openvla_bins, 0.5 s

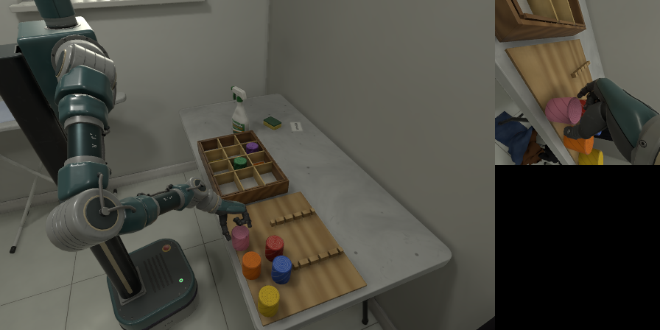R -28 217 895, 28 92 28, 81 -39 45, 46, tips 15 5 125, 15 89 126, 6 43 74, -10 41 66, -21 39 59. Base. Camera 815, 0 -78 -63

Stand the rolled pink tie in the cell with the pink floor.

128 136 135 128 128 128 123 128 128 128 128 128 128 128 128 128 128 128 128 128 128 128 128 128 128
